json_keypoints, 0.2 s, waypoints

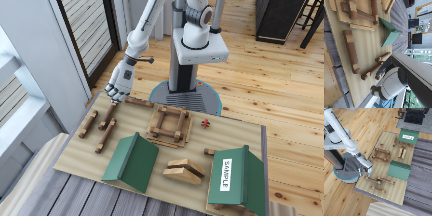R 430 -486 97, -21 -62 -76, 97 -4 -24, 23, tips 21 35 176, 22 98 178, 9 62 105, -14 57 94, -30 56 84. Base. Camera 1177 -322 872, -63 7 -77, 10 99 0
{"arm": {"points": [455.1, -412.3, 188.4, 408.8, -485.3, 102.3, 450.9, -486.9, 92.0], "thumb": [21.0, 35.4, 176.2], "index": [21.8, 98.2, 178.3], "middle": [8.7, 61.8, 104.8], "ring": [-13.6, 56.9, 93.7], "little": [-30.4, 55.7, 84.3]}, "base": [0.0, 0.0, 0.000]}

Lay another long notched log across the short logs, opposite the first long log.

{"arm": {"points": [452.0, -414.5, 191.2, 411.6, -488.8, 103.4, 453.6, -487.7, 93.7], "thumb": [21.2, 35.6, 176.2], "index": [21.6, 97.5, 178.2], "middle": [8.7, 62.0, 105.2], "ring": [-13.6, 57.0, 93.8], "little": [-30.1, 55.8, 83.1]}, "base": [0.5, -0.1, 0.000]}
